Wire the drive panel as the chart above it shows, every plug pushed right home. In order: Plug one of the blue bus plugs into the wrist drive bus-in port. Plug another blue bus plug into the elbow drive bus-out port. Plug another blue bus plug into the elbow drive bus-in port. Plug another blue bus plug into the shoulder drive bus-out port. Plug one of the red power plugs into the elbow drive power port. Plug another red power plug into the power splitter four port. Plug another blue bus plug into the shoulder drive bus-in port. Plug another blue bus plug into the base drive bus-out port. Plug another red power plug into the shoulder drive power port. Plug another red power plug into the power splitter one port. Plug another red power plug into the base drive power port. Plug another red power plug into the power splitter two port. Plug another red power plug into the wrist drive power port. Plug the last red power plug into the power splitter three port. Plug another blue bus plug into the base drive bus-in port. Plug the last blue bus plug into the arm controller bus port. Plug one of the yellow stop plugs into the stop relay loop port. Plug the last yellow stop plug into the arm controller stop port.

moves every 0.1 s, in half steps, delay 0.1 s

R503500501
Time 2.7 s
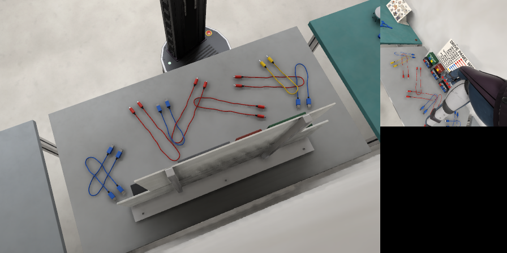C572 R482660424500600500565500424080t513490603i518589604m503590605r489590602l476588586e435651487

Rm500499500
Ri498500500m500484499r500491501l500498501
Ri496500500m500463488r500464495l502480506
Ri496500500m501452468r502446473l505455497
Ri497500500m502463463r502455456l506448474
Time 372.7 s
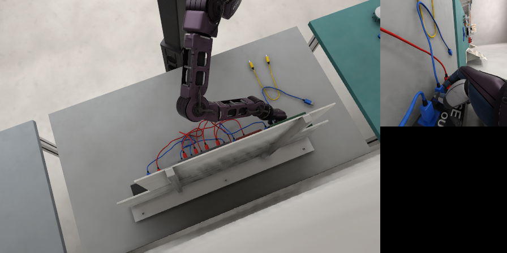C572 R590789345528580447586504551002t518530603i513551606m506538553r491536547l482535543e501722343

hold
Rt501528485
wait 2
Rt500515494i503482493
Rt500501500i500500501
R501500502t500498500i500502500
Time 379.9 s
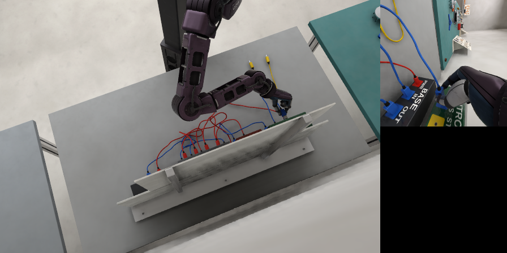C572 R590763351525571434594499534004t513527605i514551606m505538552r491536547l482535543e498722344

hold
hold
hold
hold
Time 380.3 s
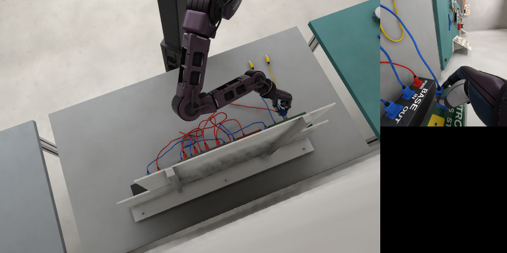C572 R590763351525571434594499534004t513527605i514551606m505538552r491536547l482535543e498722344

hold
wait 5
R502498499503498501500
R505494497504498500500
R506494495504498500500
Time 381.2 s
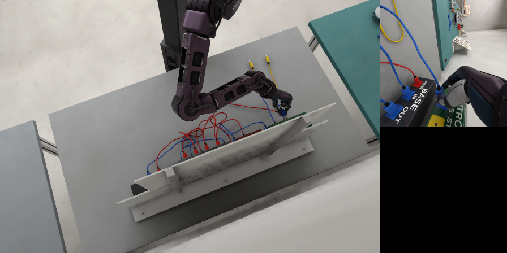C572 R590763351525572435594499535004t513527605i514551606m505538552r491536547l482535543e498721343

R504496495504500498500
R504498495502500499500
R503498496
R502498495
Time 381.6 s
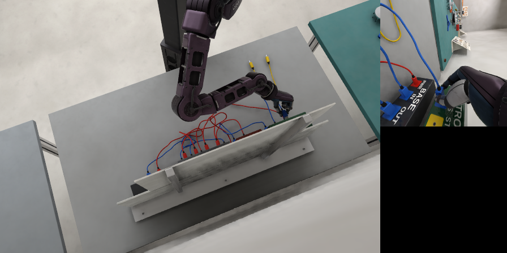C572 R591762350526573436594498535004t513527605i514551606m505538552r491536547l482535543e498720343

R504500494
R504500494
R504500495
R504498495
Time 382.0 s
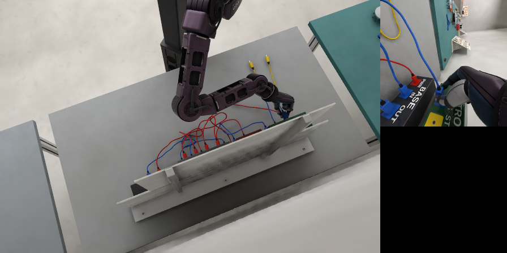C572 R591762349526573436594498535004t513527605i514551606m505538552r491536547l482535543e498720342

R504498494
Rt501515495i502485495
Rt501517494i503482493
Rt501520492i503480491
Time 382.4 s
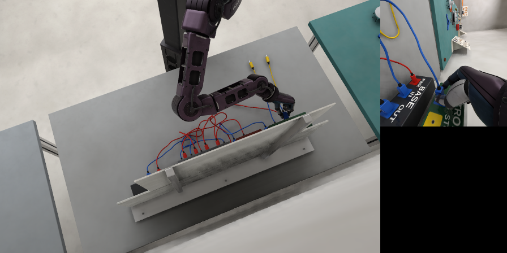C572 R592762348526573436593498535004t514527605i514551606m505538552r491536547l482535543e498719342

Rt501522491i503477490
Rt502525489i502475488
Rt502527488i503473487
hold
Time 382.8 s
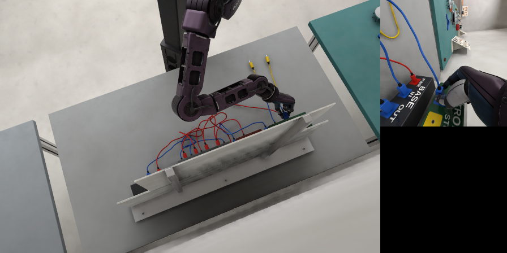C572 R592762348526573436593498535003t514528604i513550606m505538552r491536547l482535543e498719342

hold
Ri505473486
Rt503529486i506470484
R503502496500504500500t503531484i506468482
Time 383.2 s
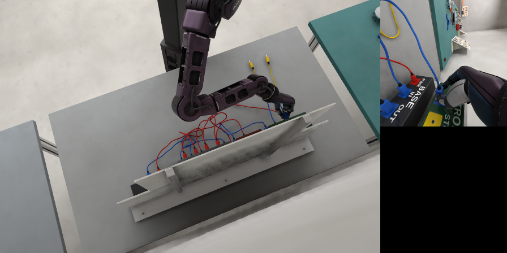C572 R592762348526573436593498535003t514528604i513550606m505538552r491536547l482535543e498719342

R504502495501508502500t503532483i507467481
R504500491498504505500
R506500486496496509500
R504500482493490513500
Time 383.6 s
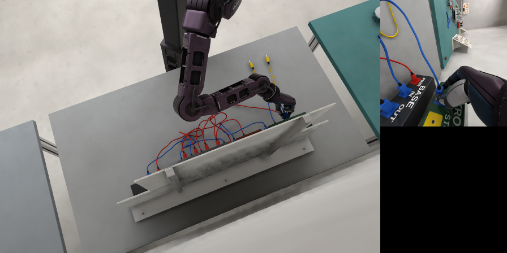C572 R592762347523573436594500534003t515529604i513551606m505538552r491536547l482535543e499720342

R505500479494488514500
R506500477492486515500
R506500472493488513500t500531484
R507502470494492510500
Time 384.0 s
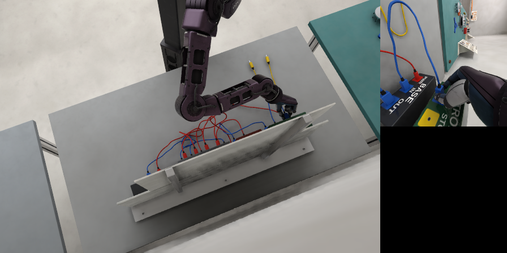C572 R592762346523573435590510542002t517529604i513551606m505538552r491536547l482535543e501717340

R508502471496494506500
Rt500531484
R506502477498502501500
R504502487501512493500
